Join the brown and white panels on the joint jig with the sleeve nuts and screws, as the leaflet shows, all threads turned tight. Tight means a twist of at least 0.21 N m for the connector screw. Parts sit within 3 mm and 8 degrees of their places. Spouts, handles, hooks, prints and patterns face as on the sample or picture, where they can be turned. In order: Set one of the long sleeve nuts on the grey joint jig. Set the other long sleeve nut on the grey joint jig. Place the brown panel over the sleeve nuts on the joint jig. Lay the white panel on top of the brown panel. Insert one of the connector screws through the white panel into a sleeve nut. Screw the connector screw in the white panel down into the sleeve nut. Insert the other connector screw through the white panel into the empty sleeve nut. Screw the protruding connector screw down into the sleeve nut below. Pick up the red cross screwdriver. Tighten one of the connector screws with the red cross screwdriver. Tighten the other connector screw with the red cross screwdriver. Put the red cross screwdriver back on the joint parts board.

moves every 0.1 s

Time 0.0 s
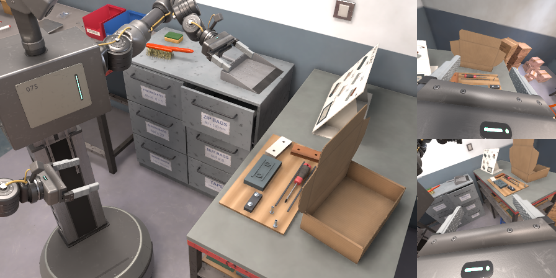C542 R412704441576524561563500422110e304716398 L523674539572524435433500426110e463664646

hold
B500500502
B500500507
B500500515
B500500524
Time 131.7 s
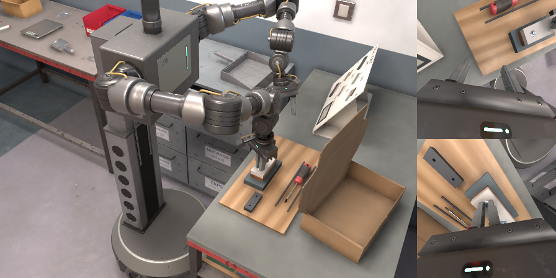C542 R542762503500600500458500591009e505668462 L571747558515591460407500464068e574664642

R500500499500563500500e500500500
R500500500500559500500
R500500499500540500500
R500500499500519500500
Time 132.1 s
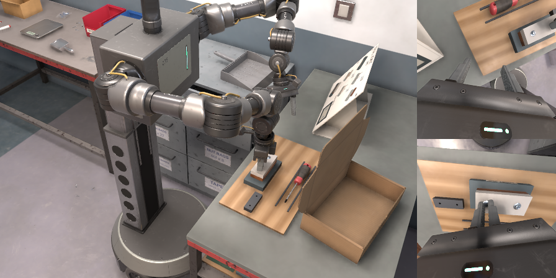C542 R542762503500600500530500595009e505670461 L571747558515591460407500464068e574664642

hold
hold
R500500500499500500512
hold
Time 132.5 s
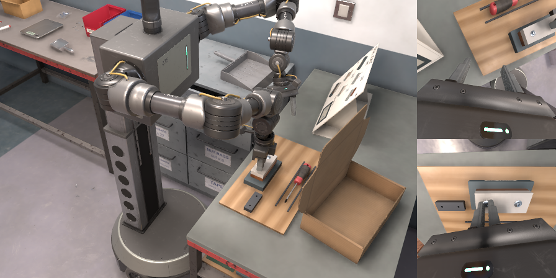C542 R542762503499600500533500594009e505670461 L571747558515591460407500464068e574664642

hold
hold
R499499500500496499500
R499499500500477500500
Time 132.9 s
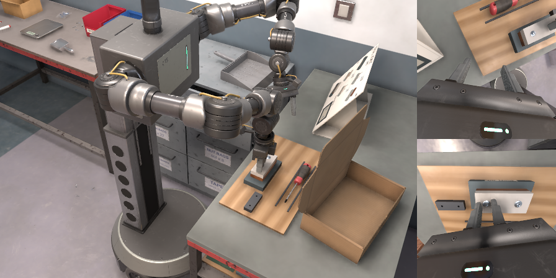C542 R542762503500600499530501595021e505670461 L571747558515591460407500464068e574664642

R500500500500455500500e500489503
R500500500500440500500
R500500500500436500500
R500499500500437500500e501485507
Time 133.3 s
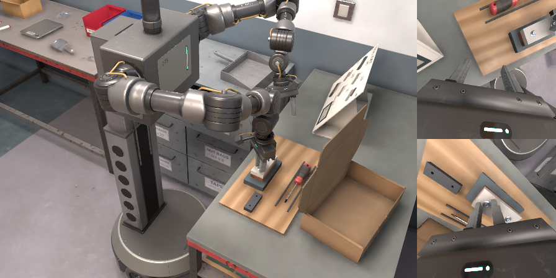C542 R542762503500600500467500594021e505666462 L571747558515591460407500464068e574664642

R500500500500436500500
R499500500500437500500
R500500501500436500500e501486508
R500499500500437500500
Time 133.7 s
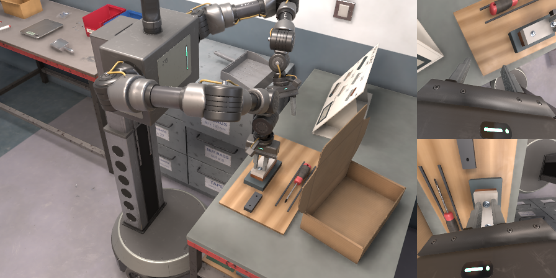C542 R542762503500600500404500529021e505661465 L571747558515591460407500464068e574664642

R500499500500437500500
R499500500500436500500e501486511
R500500500499437500500
R500500500499437500500e501493507
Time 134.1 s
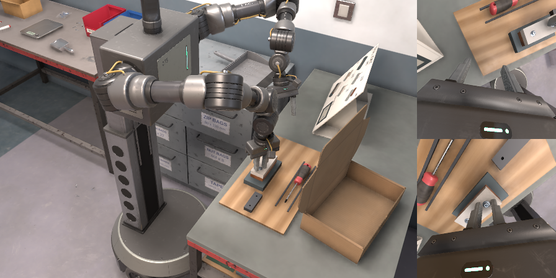C542 R542762503500600499414500449021e505655469 L571747558515591460407500464068e574664642

R500499500500436500500
R500500500500437501500e500501499
R500500499500437500500
R499500500500437500500e500502499
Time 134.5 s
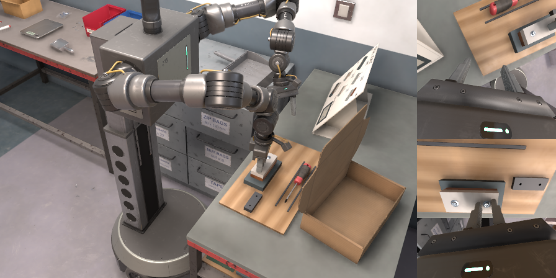C542 R542762503500600499479499402021e506654470 L571747558515591460407500464068e574664642

R500500500500437500500
R500500500500437500500e500502499
R500500500500437500500
R499500500500437500500e500502498
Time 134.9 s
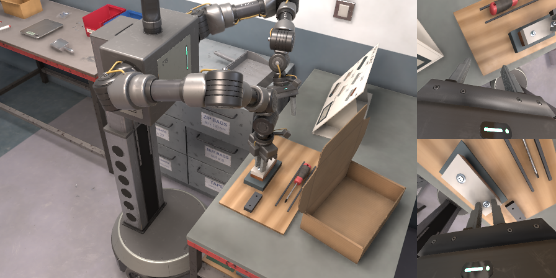C542 R542762503500600500558500419021e505654470 L571747558515591460407500464068e574664642

R499499500500436500500e500501499
R500499500500437501500e500504497
R500500500500436501500
R500500500500437500500e500500500
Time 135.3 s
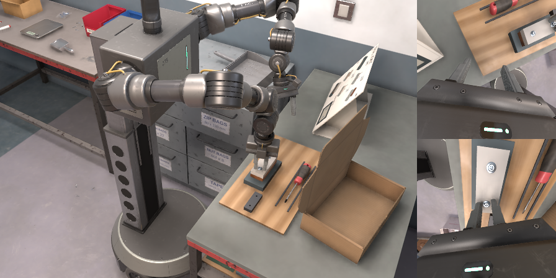C542 R542762503500600500597500477021e506654470 L571747558515591460407500464068e574664642

R500500500500436500500
R500500500500437500500
R500500500500437500500
R500499500500442500500
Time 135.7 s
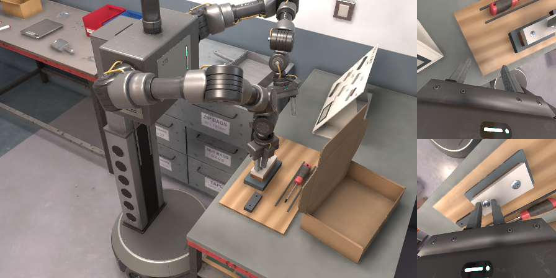C542 R542762503500600500576500564021e506652472 L571747558515591460407500464068e574664642

R500500500500446500500e501485516
R499500500500458500500e501479525
R499500500500476500500
hold
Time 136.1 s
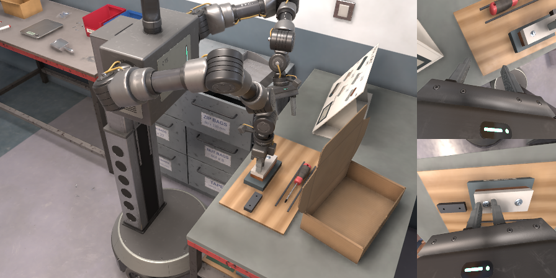C542 R542762503500600499539500592021e506645479 L571747558515591460407500464068e574664642

hold
R500500499500500500486
hold
hold
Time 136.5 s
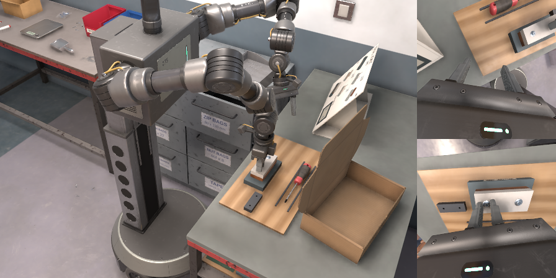C542 R542762503500600500538500592011e506645479 L571747558515591460407500464068e574664642

hold
hold
hold
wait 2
R500500500500523500500e499508488
